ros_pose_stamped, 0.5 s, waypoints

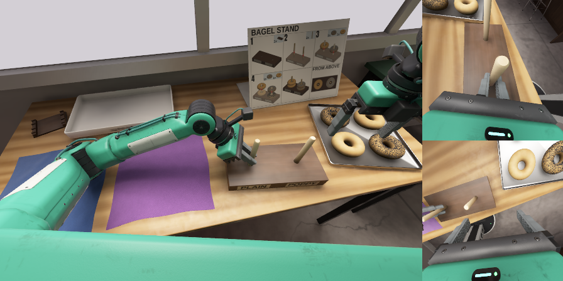R 418 -332 215, 0 1 -100, 0 -100 -1, 110. L 422 -109 72, -11 -71 -70, -99 14 0, 15. Base. Camera 129 1 541, 60 3 -80, 4 -100 0
right_pose: {position: {x: 0.4178, y: -0.3319, z: 0.2147}, orientation: {x: -1.000, y: 0.000, z: 0.002, w: 0.004}}
right_gripper: {position: 0.1100}
left_pose: {position: {x: 0.4224, y: -0.1087, z: 0.0720}, orientation: {x: 0.603, y: -0.697, z: 0.254, w: 0.295}}
left_gripper: {position: 0.0146}
base: {forward: 0.0000, left: 0.0000, turn_left: 0.000}

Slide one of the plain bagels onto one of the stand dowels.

right_pose: {position: {x: 0.4442, y: -0.3654, z: 0.1817}, orientation: {x: -0.992, y: 0.102, z: 0.062, w: 0.033}}
left_pose: {position: {x: 0.4222, y: -0.1085, z: 0.0721}, orientation: {x: 0.604, y: -0.697, z: 0.247, w: 0.295}}
left_gripper: {position: 0.0376}
base: {forward: 0.0001, left: 0.0001, turn_left: 0.000}
